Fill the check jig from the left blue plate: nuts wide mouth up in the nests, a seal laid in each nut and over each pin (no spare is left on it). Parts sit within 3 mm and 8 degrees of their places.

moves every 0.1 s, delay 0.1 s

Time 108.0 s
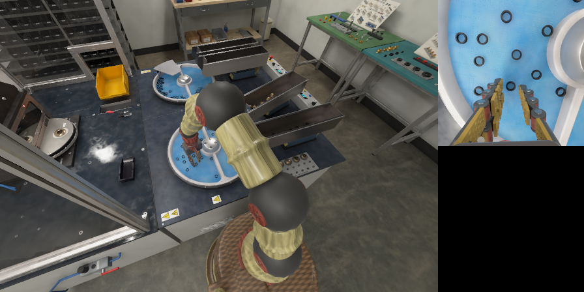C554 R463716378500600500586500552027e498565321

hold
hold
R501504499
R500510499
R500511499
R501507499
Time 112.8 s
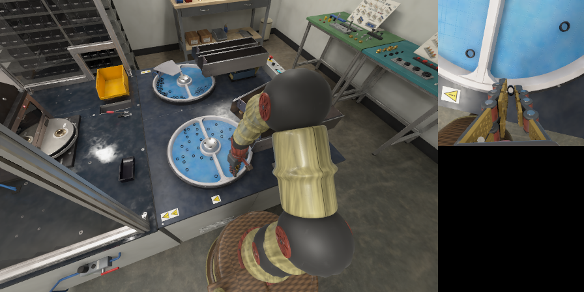C554 R521709357499600500581501559011e529549306

R554501499500497498500
R554502503500497498500
R553502506500498499500
R553503509500498499500
R553503512500497498500
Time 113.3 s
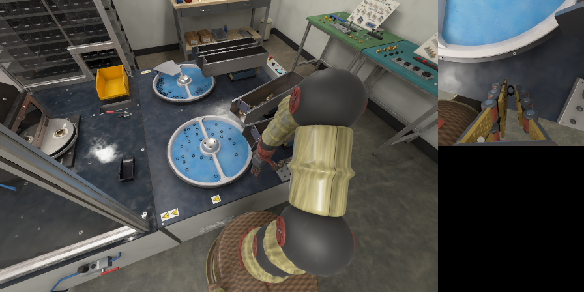C554 R550711357498600500578501563011e543550307

R552503514
R552503516500498498500
R552503516500497498500
R552503515
R551503515500498499500
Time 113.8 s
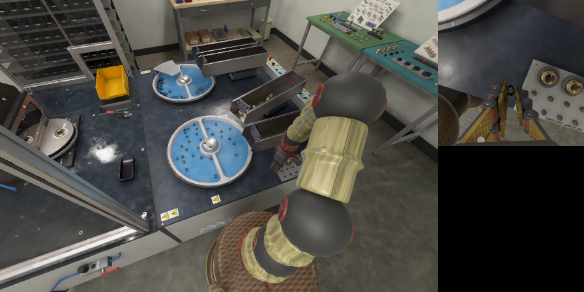C554 R578713365499600500575501566011e557555313

R551503515501498499500
R549503515501497499500
R544505513
R528510508500499498500
R511514503
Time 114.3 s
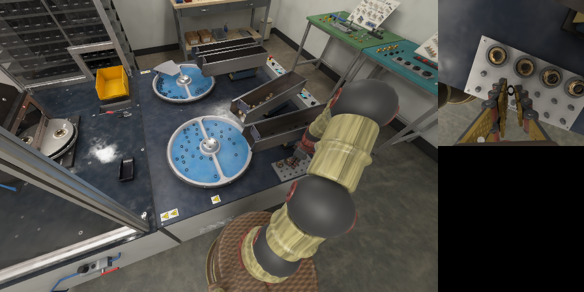C554 R604716372498600500572501569011e572563318

R501509500
R499501500
hold
hold
hold
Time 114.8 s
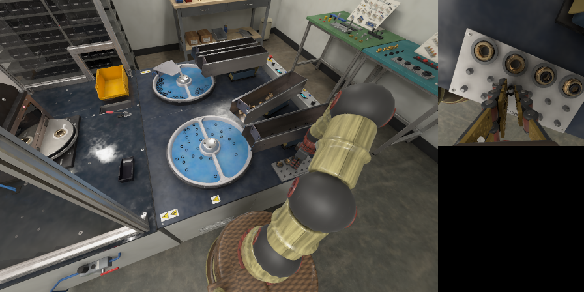C554 R607720373500600500572500570011e574566320

hold
R499499499
R497500499
hold
hold
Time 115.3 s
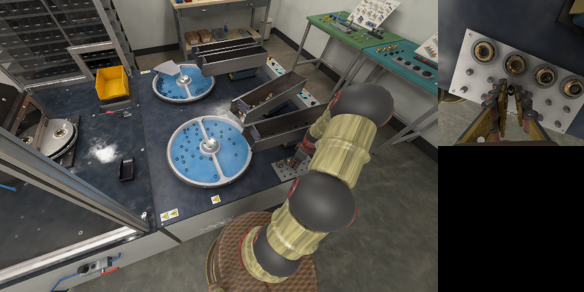C554 R606721373500600500572500570011e574566321

hold
R500500499
R500502499
R500504499
R500505499500500500510
hold
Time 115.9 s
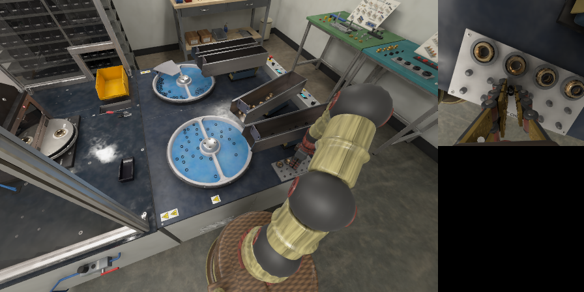C554 R607722373500600500572500570011e574567322

hold
hold
hold
hold
hold
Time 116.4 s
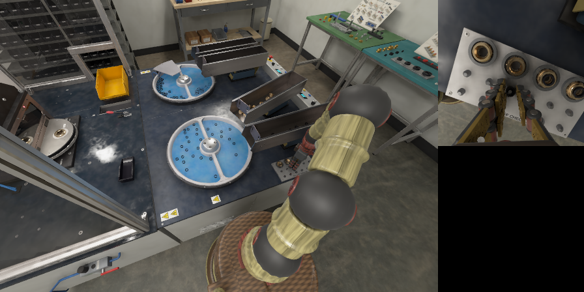C554 R607723373500600499572500570021e575568322

hold
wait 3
R499498498
hold
hold
hold
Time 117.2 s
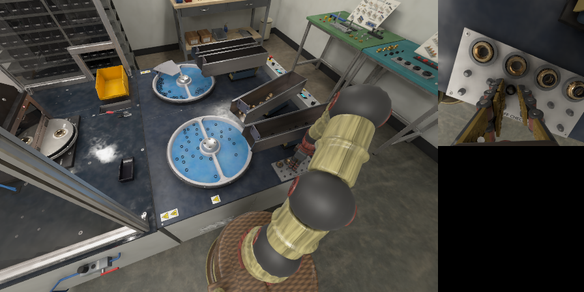C554 R606723373500600500572500570021e574568322

R499499499
hold
hold
hold
R500498499500500500488
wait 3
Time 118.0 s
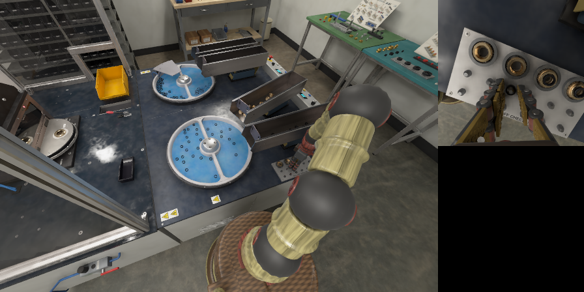C554 R606723373500600499572500570021e574568322

hold
hold
hold
hold
hold
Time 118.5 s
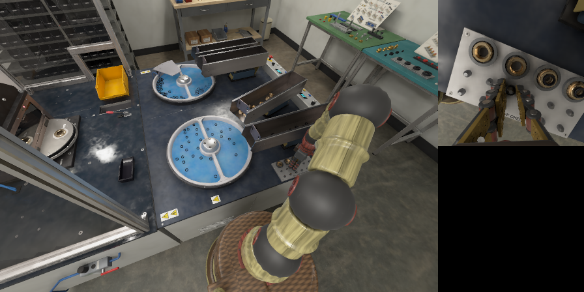C554 R606723373500600499572500570016e574568322

hold
R499489499
R497480502
R490483514
R485492525
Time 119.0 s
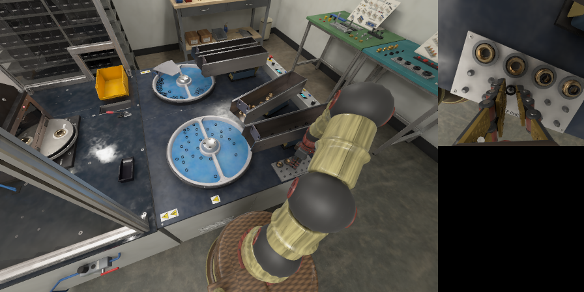C554 R605719374500600500572500569016e573566320

R487500523
R493504512
R497502502
R499498499
R499497498501500500500
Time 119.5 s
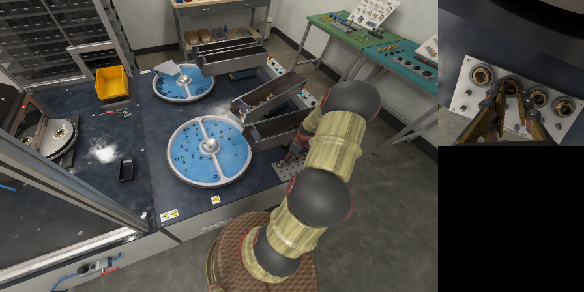C554 R601719382500600499572500570016e570568324

hold
hold
R500500499
R500501499
R500500499500502500500
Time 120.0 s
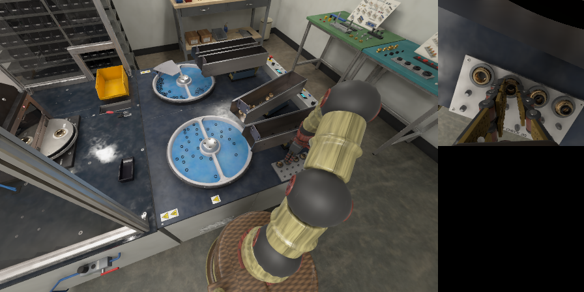C554 R601720382500600500572500570016e571567325

R499499499500505500500
R499499499500507500500
R499499498500507500500
R500499499500507500500
R500500499500508500500
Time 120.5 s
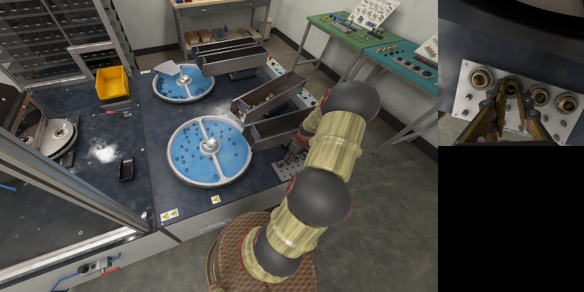C554 R601720382500600500579500562016e571568325

R499500499500507500500
R499500498501506500500
hold
R499499498500502500500
hold
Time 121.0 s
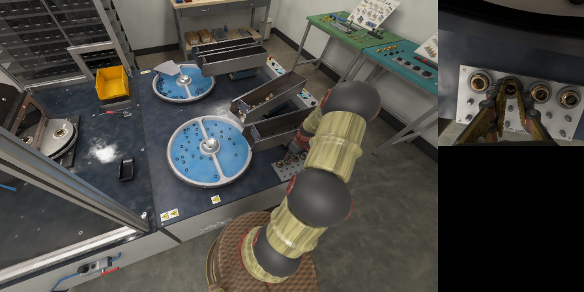C554 R601720382500600500585500553016e571568325

R500498499
hold
hold
R499498499500500500510
R499498499500500500505
hold
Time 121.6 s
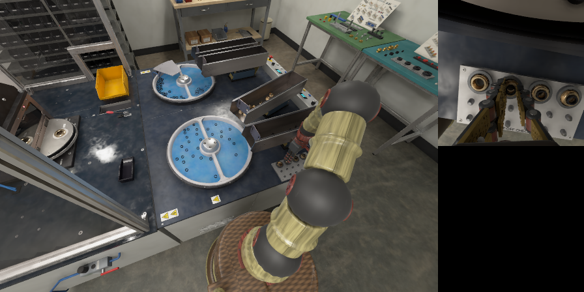C554 R601720382500600500585501553016e571568325

hold
hold
hold
hold
R500496498
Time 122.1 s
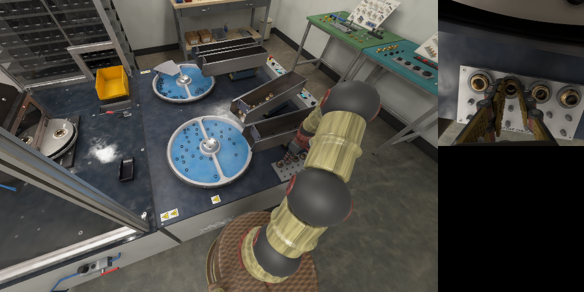C554 R601720382500600500585501553021e571568325

R500494498
R499494499
hold
hold
hold
R500483499
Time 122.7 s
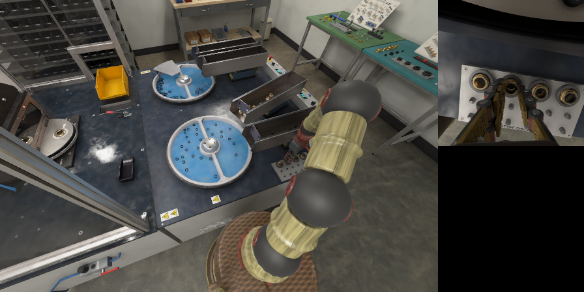C554 R601719382500600500585501553021e570567325

R497468497500500499506
R484464492
R469471485500501500500
R458482482500502500500
R452492479
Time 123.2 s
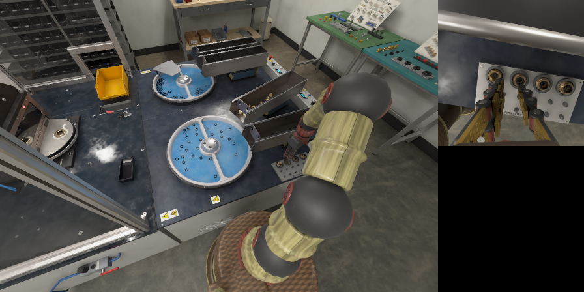C554 R594706379500600500585499552026e563558317

R449497478499502501500
R450497477500502501500
R450497477500502501500
R449496477500502501500
R448497478499503501500
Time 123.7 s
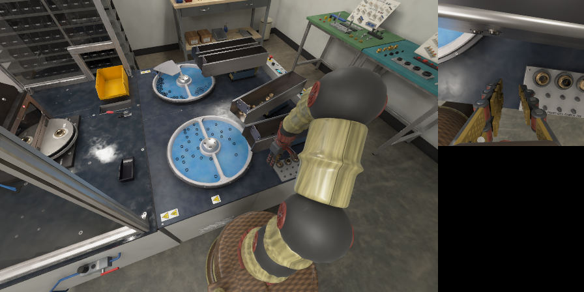C554 R568704368501600501587499549027e550550308

R448497480
R447497486500502501500
R447497493500503501500
R448497504500504502500
R450497517500503502500
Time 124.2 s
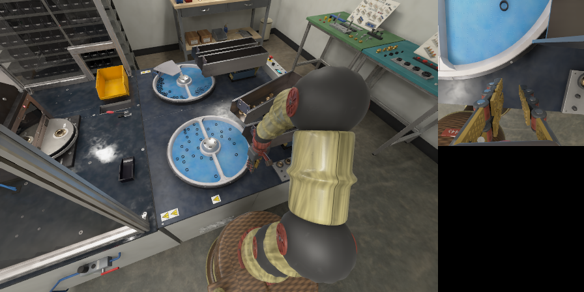C554 R540703361502600500589498545027e537546302

R456498530500503502500
R463499539499503501500
R471499546500502501500
R476499549500502502500
R479498551501503502500
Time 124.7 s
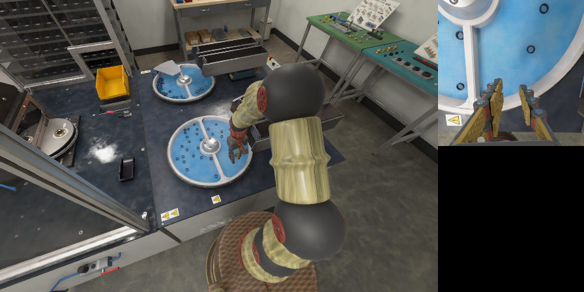C554 R518702377502600499592499540027e528551313

R481499551501502501500
R482499551501502501500
R486498551501503500500
R499497551501503500500
R512500549
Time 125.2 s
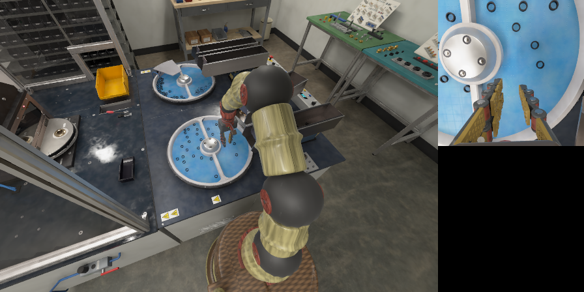C554 R507702405501600499594500535027e523562329

R519513541502501501500
R517527529502501501500
R511532514501501500500
R503528503
R500515498
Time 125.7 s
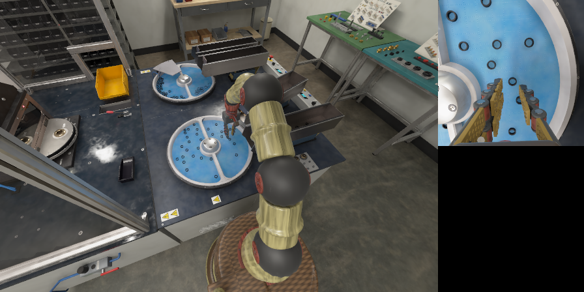C554 R514712424500600499594501533027e525575343

R500503497
hold
hold
hold
hold
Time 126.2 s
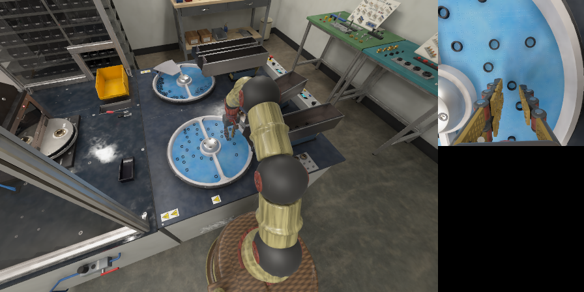C554 R514716424500600500594500533027e525577345

R500499500
R501499500
hold
hold
hold
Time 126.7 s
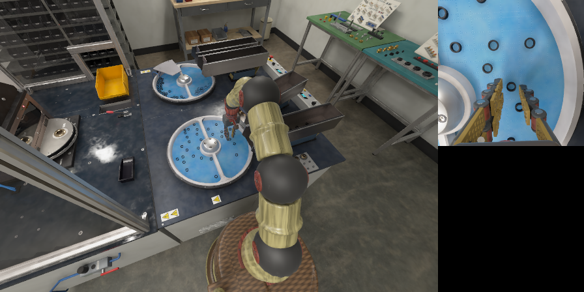C554 R514716424500600500594500533027e525578345

R501504498
R501510498
R501511499
R501508500
hold
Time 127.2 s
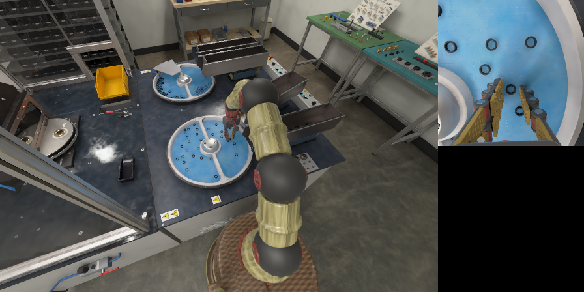C554 R515720424500600500594500533027e525580346

R500499499
R500499499500500500485
hold
hold
hold
hold
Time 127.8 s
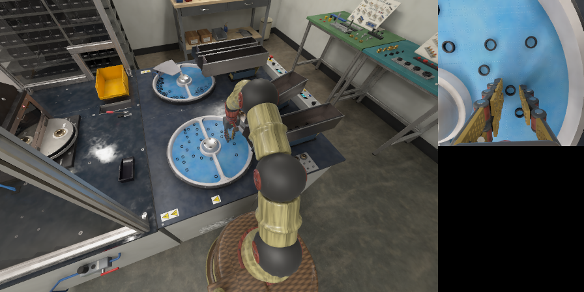C554 R515721424500600500594500533027e525581347

hold
hold
R500499499501500500497
hold
hold
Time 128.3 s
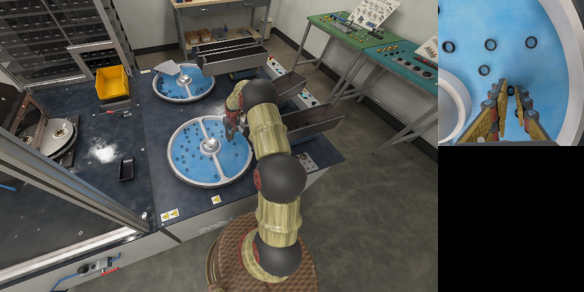C554 R515721424500600500594500533011e525581347

R500492498
R500481498
R500474499
R501475499
R501481499
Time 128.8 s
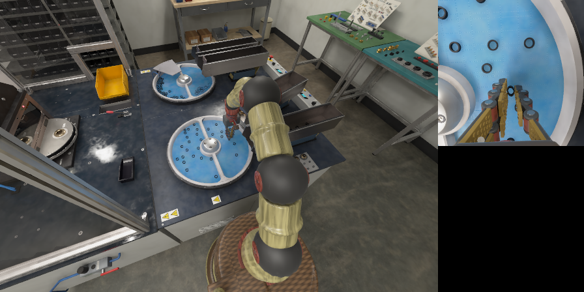C554 R514715424500600501594500533011e525577344

hold
hold
hold
hold
hold
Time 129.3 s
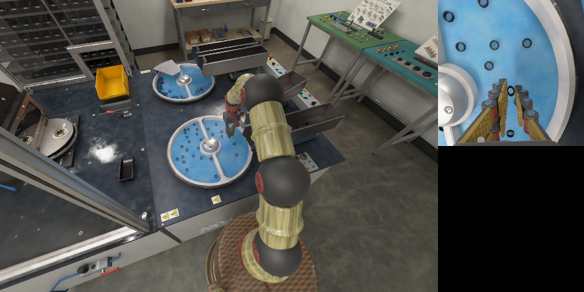C554 R515711424500600500594500533011e526574343

hold
R500497498
hold
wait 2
R493497487500499500500
R486496474500498500500
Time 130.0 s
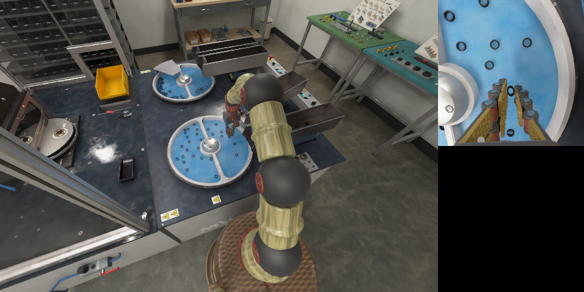C554 R515710424500600500594500533011e526574342

R485495461500497500500
R488495452500497500500
R497496448500496500500
R506497448499494500500
R514498450499495500500
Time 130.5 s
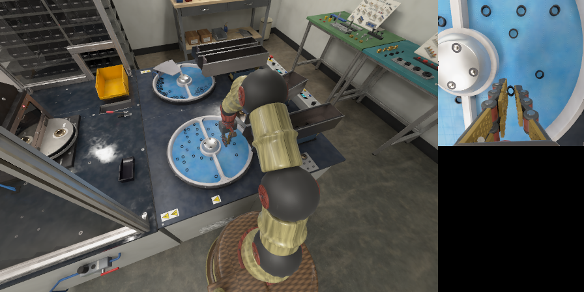C554 R509709403500600501592499538011e523564330

R519499451499496500500
R521499451499496500500
R522499452499495500500
R525499454499495500500
R529500457499495500500
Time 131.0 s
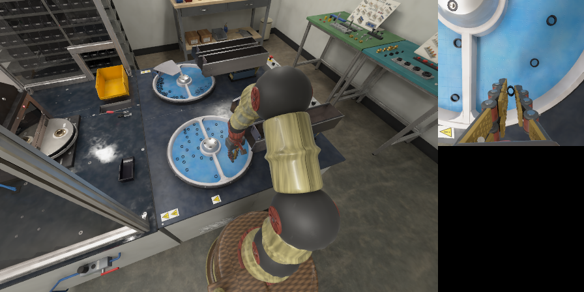C554 R518709377500600501588499547011e527554316

R535500463499495500500
R541501469499495500500
R547502479499495500500
R550504488499495499500
R551504497499495499500
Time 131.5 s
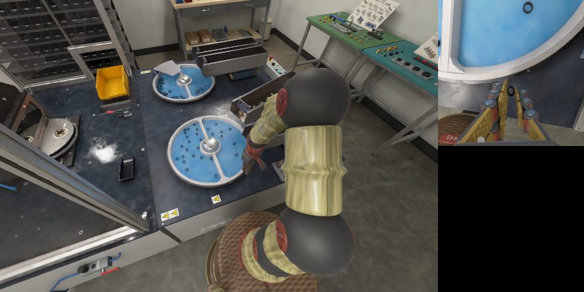C554 R538710359499600501584500555011e537550307

R551504505499495499500
R552504510500496499500
R551504512500496499500
R551503512500496498500
R551503513500496498500
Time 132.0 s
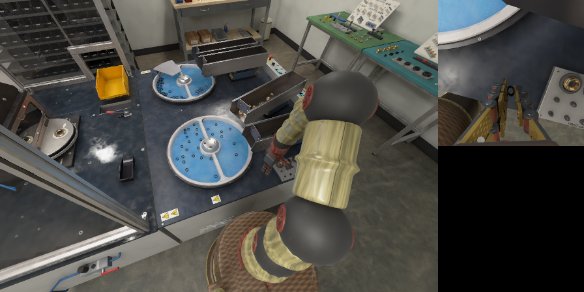C554 R565713361498600500578501562011e551553311

R548504512500496499500
R543506511500496499500
R526510507
R509513502
R501509500
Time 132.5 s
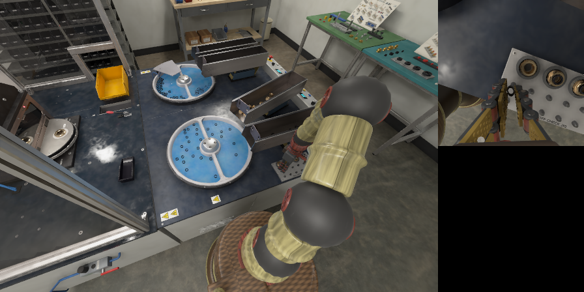C554 R587717366498600499574502567011e563560316

hold
R500498500501500499500
hold
hold
hold
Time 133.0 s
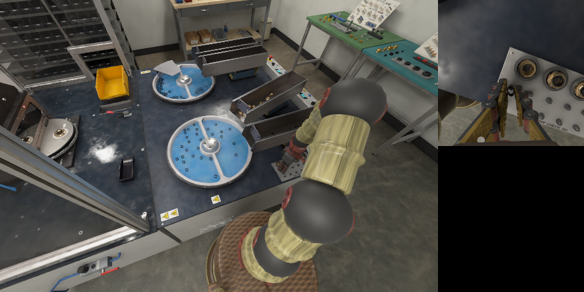C554 R588720367500600500574500567011e564561318

hold
R499499499
R498499499
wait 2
R500498499
hold
R500499499
R500500499
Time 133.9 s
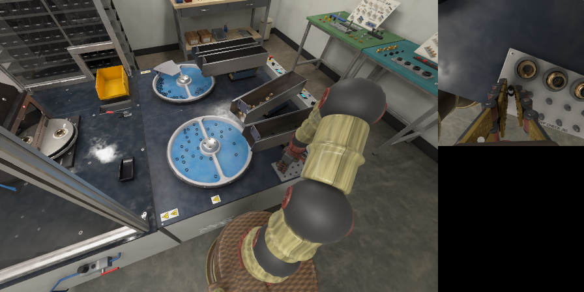C554 R588720367500600500574500567011e564561318

R500500499
hold
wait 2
R500501499
R500503499
R499504499
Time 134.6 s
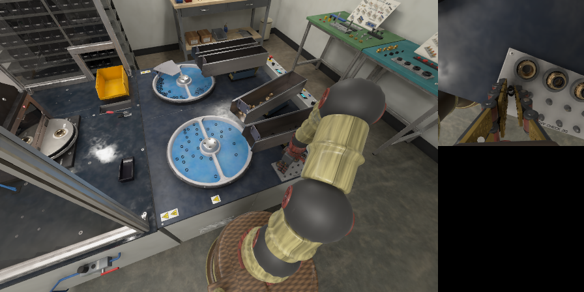C554 R588721367500600500574500567011e565562318

R499504499500500500511
R500504499
hold
hold
hold
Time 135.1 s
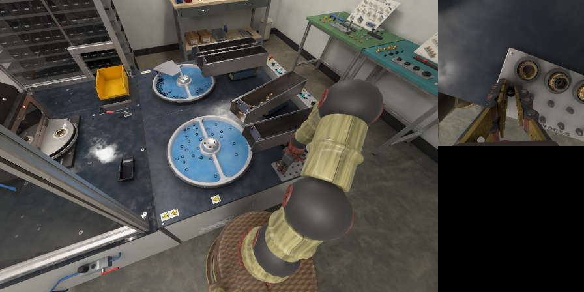C554 R588723367500600500574501567013e565563320

hold
hold
hold
hold
R499498499500500500487
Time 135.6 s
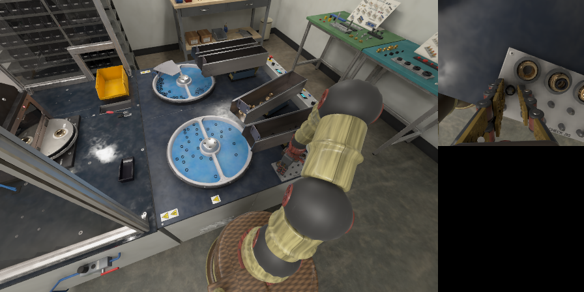C554 R588723367500600500574500567022e565563319

hold
hold
hold
hold
hold
hold
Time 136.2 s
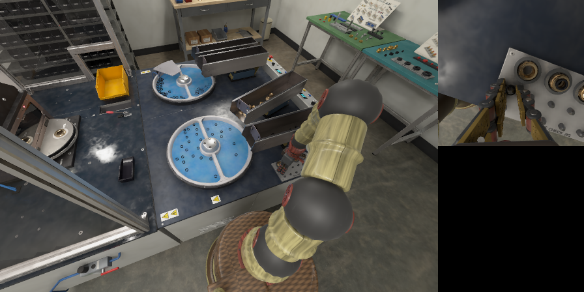C554 R588723367500600500574501567017e565563319

hold
hold
hold
R500488500
R500480504
R499483518
